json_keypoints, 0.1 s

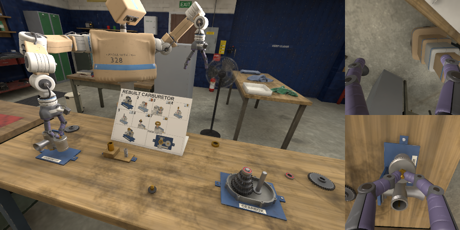R 478 -359 130, 1 0 -100, 84 -54 0, 1, tips 0 -9 146, 0 9 146. L 326 391 392, 0 0 -100, 0 -100 0, 126, tips 0 75 146, 0 -74 147. Base. Camera 1206 -118 544, -83 35 -44, 36 93 5
{"right": {"points": [477.2, -359.5, 250.3, 468.9, -353.8, 130.2, 486.8, -365.2, 130.3], "thumb": [0.0, -8.9, 145.7], "index": [0.0, 8.8, 146.4]}, "left": {"points": [326.1, 391.2, 512.2, 325.9, 318.0, 392.2, 325.8, 464.1, 392.1], "thumb": [0.0, 74.5, 146.0], "index": [0.0, -74.1, 146.5]}, "base": [0.0, 0.0, 0.000]}

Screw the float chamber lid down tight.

{"right": {"points": [477.9, -359.7, 249.1, 469.7, -353.2, 129.1, 485.2, -365.9, 129.0], "thumb": [0.0, 12.1, 133.7], "index": [0.0, -20.4, 129.2]}, "left": {"points": [325.8, 390.9, 512.4, 325.7, 317.8, 392.5, 325.6, 463.9, 392.4]}}
